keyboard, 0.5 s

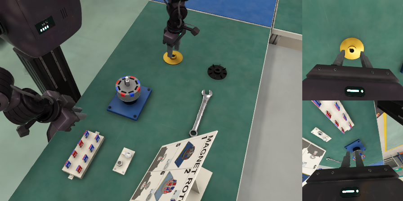R -225 629 390, 32 84 43, -65 -13 75, 15. L 90 766 800, 0 100 0, -57 0 -82, 48. Base. Camera 812, -1 82 57, 100 1 0

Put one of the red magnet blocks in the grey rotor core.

R> a7 f25 w9 k14 q15 j4
